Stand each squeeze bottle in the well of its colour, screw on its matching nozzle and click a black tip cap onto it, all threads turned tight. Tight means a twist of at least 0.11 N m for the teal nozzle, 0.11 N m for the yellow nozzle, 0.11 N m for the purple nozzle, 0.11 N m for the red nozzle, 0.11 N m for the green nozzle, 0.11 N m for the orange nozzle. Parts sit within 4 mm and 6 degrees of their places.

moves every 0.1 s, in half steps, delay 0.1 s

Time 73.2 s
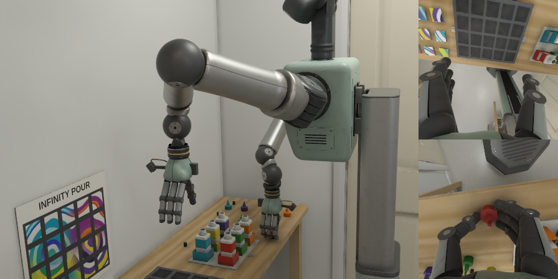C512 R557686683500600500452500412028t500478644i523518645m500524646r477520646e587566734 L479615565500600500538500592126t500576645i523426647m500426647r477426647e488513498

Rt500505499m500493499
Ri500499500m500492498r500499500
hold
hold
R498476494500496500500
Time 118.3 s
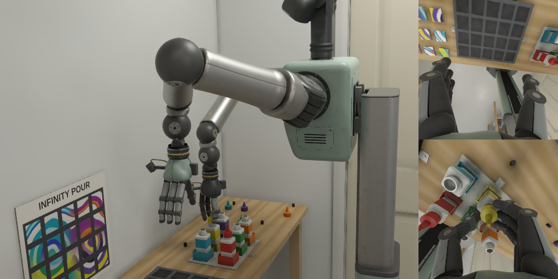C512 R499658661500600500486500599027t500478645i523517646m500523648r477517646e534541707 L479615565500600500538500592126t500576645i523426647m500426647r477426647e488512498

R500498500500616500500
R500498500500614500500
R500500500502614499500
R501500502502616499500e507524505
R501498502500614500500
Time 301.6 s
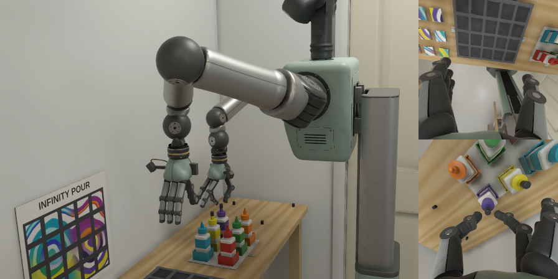C512 R508648680499600499415499448025t500478645i523598633m500521647r477597634e555542726 L479615565500600500538500592126t500576645i523426647m500426647r477426647e488511498

R480490489i500504497
R477498486502500499500i500502498r500504497
R481502487i500504496
R492502494i500503497
hold
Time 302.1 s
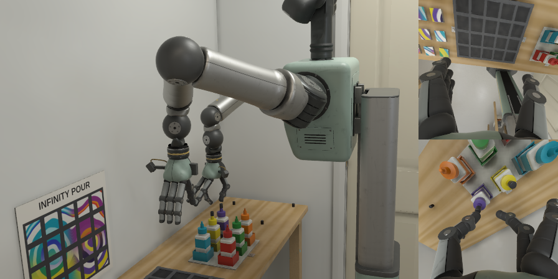C512 R502647678500600500415500448028t500476645i523601630m500522647r477603629e550542722 L479615565500600500538500592126t500576645i523426647m500426647r477426647e488511498

hold
hold
hold
hold
R500502497
R500506497
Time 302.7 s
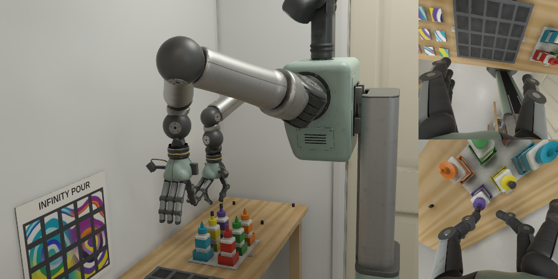C512 R503648678500600500415500448028t500476645i523602629m500522647r477603629e550542722 L479615565500600500538500592126t500576645i523426647m500426647r477426647e488511498

R502508499
R503510500
R503510500
R503514500m500500499
R502516499
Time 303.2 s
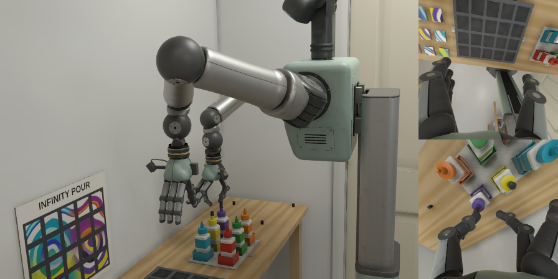C512 R502649678500600500415500448028t500477645i523602629m500522647r477603629e549543722 L479614565500600500538500592126t500576645i523426647m500426647r477426647e488511498

R502520499
R503522500e499510498
R503524500e499508498
hold
hold
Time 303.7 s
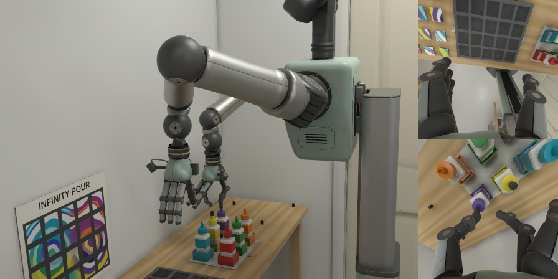C512 R502650678501600501415502448027t500477643i523602629m500522646r477603629e548543721 L480614564500600500538500592126t500576645i523426647m500426647r477426647e488511498

Rt500498502
Rt500498503
hold
R503512500
R503502500t500498503
R503494500t500498503
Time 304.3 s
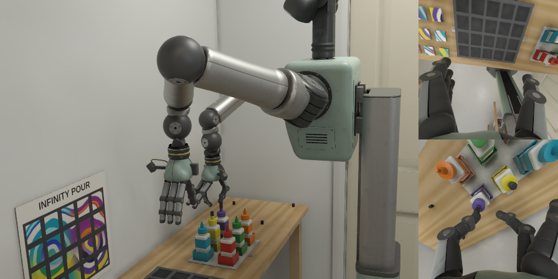C512 R502649678501600501415502448028t500476645i523602629m500522646r477603629e548542721 L479615564500600500538500592126t500576645i523426647m500426647r477426647e488511498

R506488500
R517488507
R526492512t500501499
R527498513t500502498
R523504512
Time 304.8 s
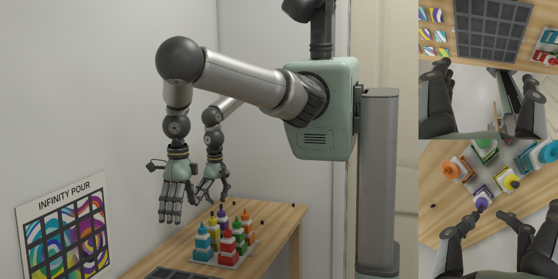C512 R505648679500600500415500448030t500475647i523602629m500522646r477603629e552542724 L479614565500600500538500592126t500576645i523426647m500426647r477426647e488511498

R512516508
R505526503
R503520500
R503512500
R502504499
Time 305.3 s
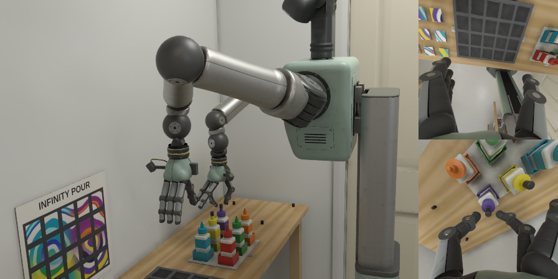C512 R508652681500600500415500448028t500477645i523602629m500522646r477603629e554544725 L479615565500600500538500592126t500576645i523426647m500426647r477426647e488511498

hold
hold
hold
R503500500500502500500t500502500m500499500
Rt500506500m500495500
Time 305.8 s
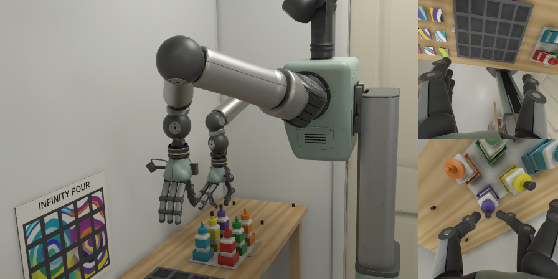C512 R508652681500600500414500448027t500477645i523602629m500522646r477603629e554545725 L479614565500600500538500592126t500576645i523426647m500426647r477426647e488511498

Rm500492500
Rt500506500m500490500
R502498499t500506500m500495500
R502498499500498500500t500503500
Rt500505498i500499501m500495498r500499501
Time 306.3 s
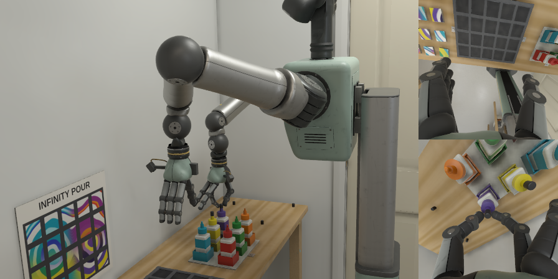C512 R508652681500600500414500448012t500484645i523602629m500514647r477603629e554545725 L479614565500600500538500592126t500576645i523426647m500426647r477426647e488511498

R503496500t500507497i500495504m500490496r500496503
R503494500t500509497i500494505m500487495r500493506
Rt500508497i500494505r500493505
R503496500i500494505r500494505
Ri500494505r500494505
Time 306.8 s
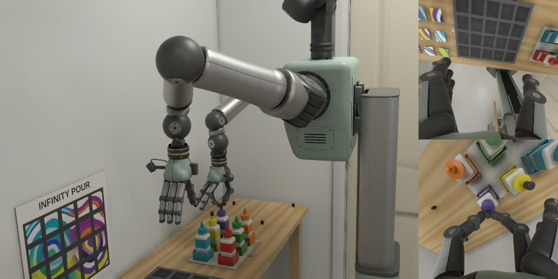C512 R508652681500600500415500448008t500486644i523596634m500512646r477595635e554544725 L479615565500600500538500592126t500576645i523426647m500426647r477426647e488511498

Ri500493505r500493504
Ri500493504
Ri500493504
Ri500493504
Rt500506498m500491497r500503498
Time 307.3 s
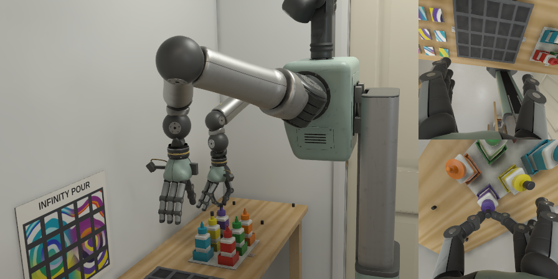C512 R508652681500600500415500448008t500486644i523586641m500512646r477584643e554544725 L479615565500600500538500592126t500576645i523426647m500426647r477426647e488511498

R502502499t500502499i500501500m500497499r500503498
R502504499t500499500i500504498m500501500r500502499
R503504500
Rt500499500
Rt500499500i500501499m500501500
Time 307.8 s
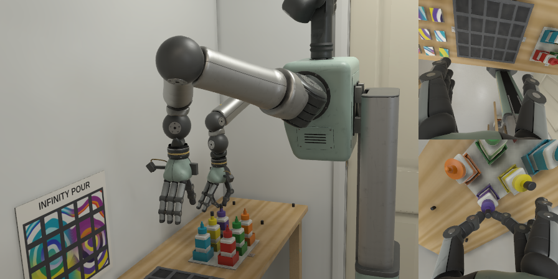C512 R508653681500600500415500448011t500485645i523588640m500514646r477585642e554545725 L479615565500600500538500592126t500576645i523426647m500426647r477426647e488511498

R502498499t500496500i500502498m500503500r500503498
R502494499t500492500i500506496m500508500r500507495
R503488500t500490500i500510493m500509500
R504472502i500511492r500511492e503478503
R508456506t500496500i500508493r500509493
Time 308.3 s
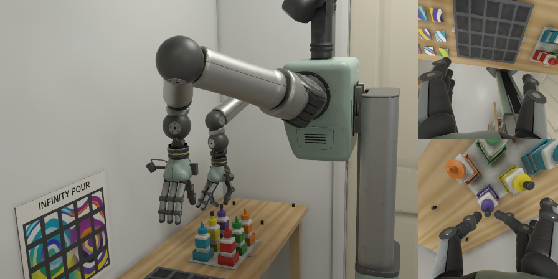C512 R508651681500600500415500448025t500477645i523595636m500521646r477588641e554544725 L479615565500600500538500592126t500576645i523426647m500426647r477426647e488511498

R524454519t500498500i500506495m500502500r500514489
R543464534
R564488553
R578510565r500504496
R583530571e591512535
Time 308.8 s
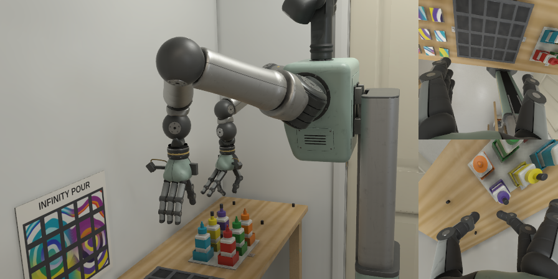C512 R520644692500600500415500448031t500474645i523602629m500523646r477602630e571539734 L479615565500600500538500592126t500576645i523426647m500426647r477426647e489511498

R583542571e592514526
R578550565501500502500e584518517
R575558559
R570564556
R566572554e564534503
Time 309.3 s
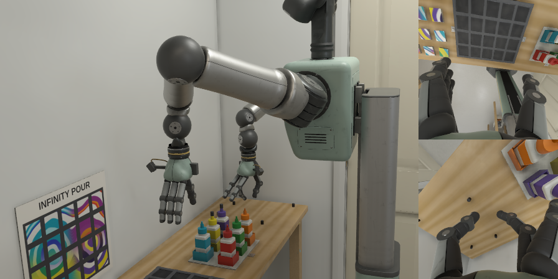C512 R541659710500600500415500448031t500474645i523602629m500524646r477602629e594544739 L479615565500600500538500592126t500576645i523426647m500426647r477426647e488511498

R554572543e541534499
R540570531
R523556517
R511540506
R503520500
